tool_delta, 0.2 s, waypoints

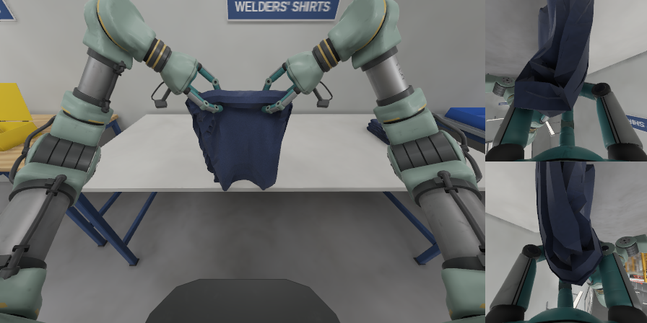R 67 131 464, -68 67 30, -63 -33 -70, 7, tips 0 -8 145, 18 10 149, -6 0 146. L -69 131 463, 68 67 30, -64 33 69, 5, tips 0 9 146, 15 -9 148, -6 1 146. Base. Head 0 36. Camera 496, 0 59 81, 100 0 0

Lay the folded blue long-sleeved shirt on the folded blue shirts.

R500501500500500500506t500517490i470483480m525489481 L500501499500500500509t500483490i471517480m524511482 B508469500 E500500
